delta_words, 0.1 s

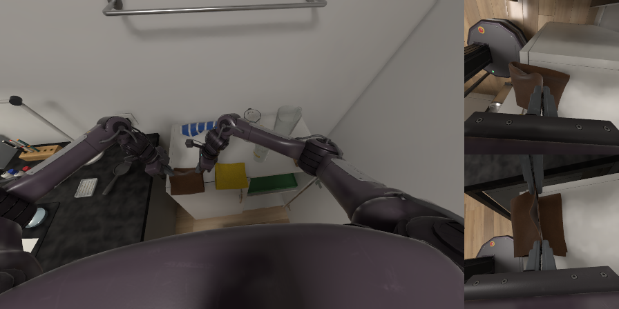R -152 622 317, -49 86 -14, -11 10 99, 3. L -269 622 301, 29 96 -6, -11 10 99, 3. Base. Camera 1039, 0 84 54, 100 0 0

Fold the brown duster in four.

R down 9 away 9 tipnear 3 tipright 1 close 3 L left 1 down 8 away 9 tipnear 3 close 1 B500500500
